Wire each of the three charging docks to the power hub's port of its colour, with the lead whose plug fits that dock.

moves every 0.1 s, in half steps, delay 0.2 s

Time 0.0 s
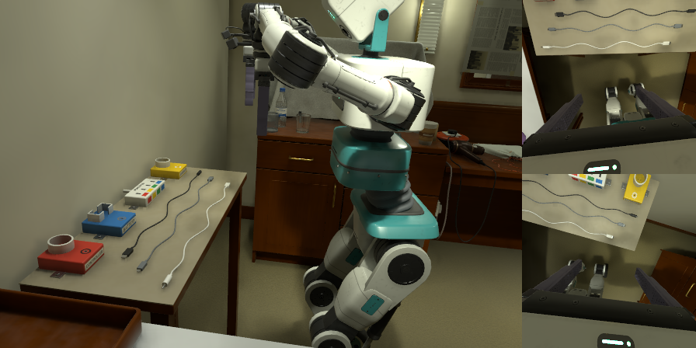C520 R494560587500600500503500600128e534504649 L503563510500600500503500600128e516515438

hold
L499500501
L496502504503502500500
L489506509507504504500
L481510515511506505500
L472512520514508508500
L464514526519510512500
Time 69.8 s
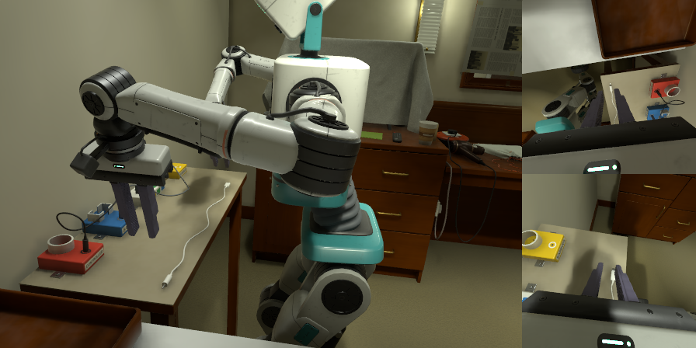C520 R474616586509575566599500486029e476530607 L452591414505595530401500515026e519539370

R508506500507502498500
hold
hold
R501500499
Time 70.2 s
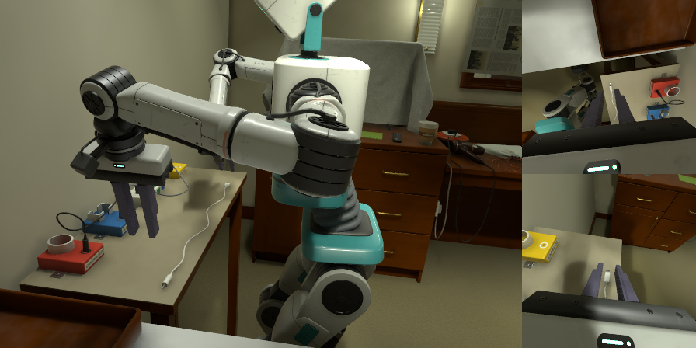C520 R476618586511570571599500485029e473533603 L452590414505595530401500515026e519539370

R501502499
R500514500
R501528501497500500500
R503544500
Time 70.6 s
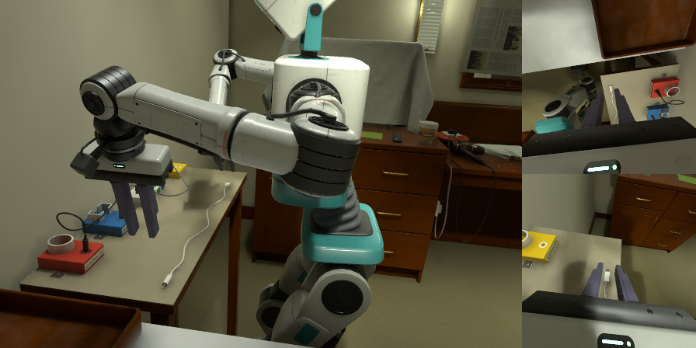C520 R476619586511570570599500485029e473533603 L452590414505595530401500515026e519539370

R501554501
R500548500
R500534500
R501522499
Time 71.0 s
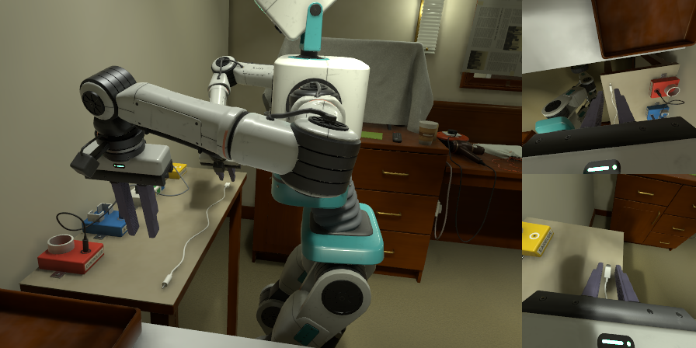C520 R477629586511571570599500485029e472540601 L452590414505595530401500515026e519539370

R501514499
hold
hold
R499502501497498500471
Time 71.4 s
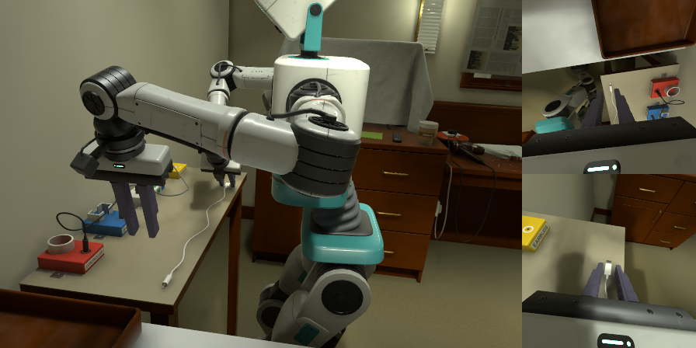C520 R477632586511571570599500485029e472542600 L452590414505595530401500515026e519539370

hold
hold
hold
hold
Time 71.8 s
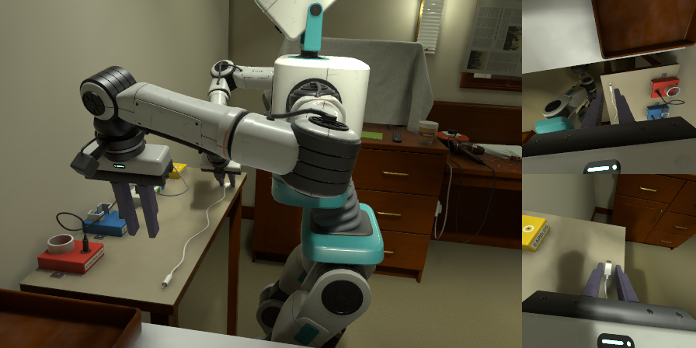C520 R477632586510571569599500486029e472542601 L452590414505595530401500515026e519539370

hold
hold
hold
R500492500
R500480500
